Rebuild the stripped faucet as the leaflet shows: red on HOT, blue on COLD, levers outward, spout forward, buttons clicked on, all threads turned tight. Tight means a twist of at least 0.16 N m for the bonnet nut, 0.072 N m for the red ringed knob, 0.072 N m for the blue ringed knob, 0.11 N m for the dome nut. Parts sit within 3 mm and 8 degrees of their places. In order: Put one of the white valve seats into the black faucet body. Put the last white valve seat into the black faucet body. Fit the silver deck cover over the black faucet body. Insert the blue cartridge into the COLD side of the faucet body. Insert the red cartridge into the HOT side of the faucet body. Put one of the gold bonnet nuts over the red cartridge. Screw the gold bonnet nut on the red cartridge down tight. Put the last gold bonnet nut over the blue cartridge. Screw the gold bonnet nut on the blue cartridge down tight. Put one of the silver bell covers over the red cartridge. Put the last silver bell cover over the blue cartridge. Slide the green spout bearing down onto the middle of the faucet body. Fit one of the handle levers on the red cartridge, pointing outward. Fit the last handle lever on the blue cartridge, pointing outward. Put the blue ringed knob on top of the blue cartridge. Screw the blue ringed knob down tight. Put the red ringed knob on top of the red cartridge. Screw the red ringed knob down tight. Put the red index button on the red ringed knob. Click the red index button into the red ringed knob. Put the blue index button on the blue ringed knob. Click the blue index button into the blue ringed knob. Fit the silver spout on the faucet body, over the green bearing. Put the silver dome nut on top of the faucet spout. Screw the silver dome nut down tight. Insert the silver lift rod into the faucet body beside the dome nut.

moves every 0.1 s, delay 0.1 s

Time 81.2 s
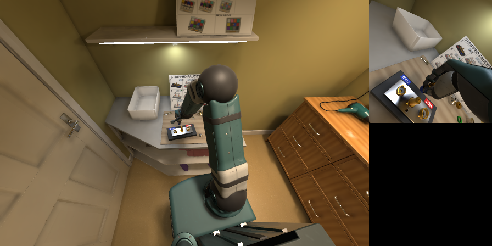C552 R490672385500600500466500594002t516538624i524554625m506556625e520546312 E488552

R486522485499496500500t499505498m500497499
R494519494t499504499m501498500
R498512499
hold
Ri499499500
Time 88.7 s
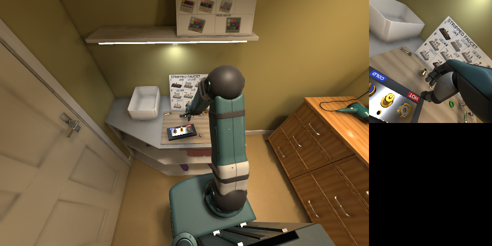C552 R511674398495600500491499600026t515526624i524567625m506567625e527550319 E488552

R552501522501513501500
R553501519501513501500
R553501517501513502500
R553501515500513502500
R554501513500513502500
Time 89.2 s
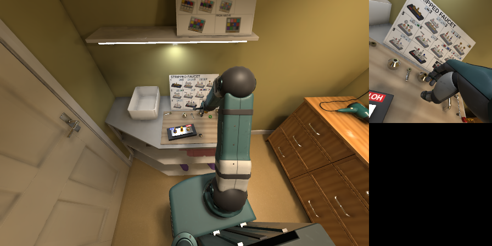C552 R540674410491600503518499598026t515526624i524567625m506567625e540554324 E488552

R555500511501513502500
R555501509501512501500
R555501507501512501500
R555501504501512501500
R555501502501512501500
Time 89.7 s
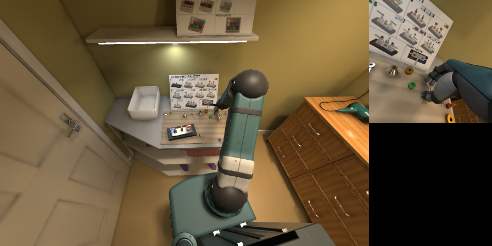C552 R565675414489599505538499593026t515526624i524567625m506567625e549557326 E488552

R556500500501512502500
R556501498501512502500
R554502496501512501500
R552505494501511501500
R547507493501510501500
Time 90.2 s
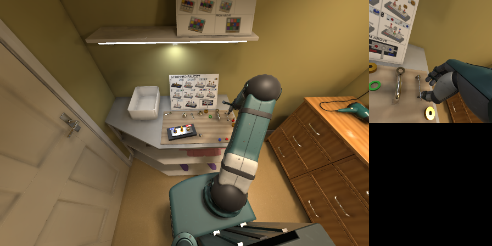C552 R595676413487599510559499581026t515526624i524567625m506567625e563562326 E488552

R533511495501507501500
R517513497
R507509499500501500500
hold
hold
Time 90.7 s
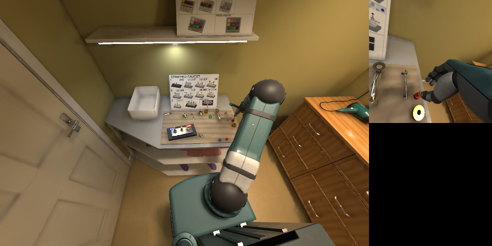C552 R605680412487599511564500577026t515526624i524567625m506567625e568566327 E488552

hold
hold
R500508499
R500516499
R499521499
R499521500
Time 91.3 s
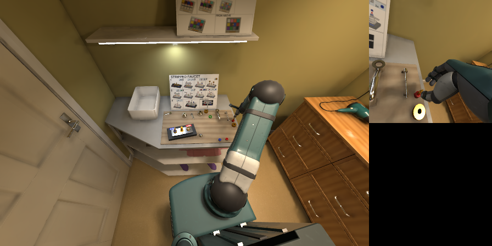C552 R605685412487599511564500577026t515526624i524567625m506567625e569569329 E488552

R500520500
R500518500
R500516500
R500513500
R500509499
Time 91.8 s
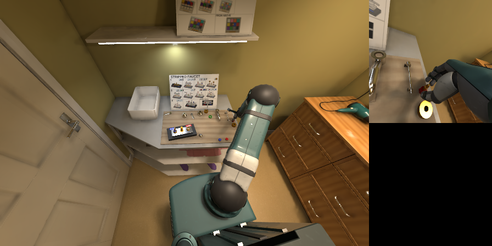C552 R604694412487599511564500577026t515526624i524567625m506567625e570574332 E488552

hold
hold
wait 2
Rt500505500i500496500m500495500
hold
Rt500505500i500496500m500495500
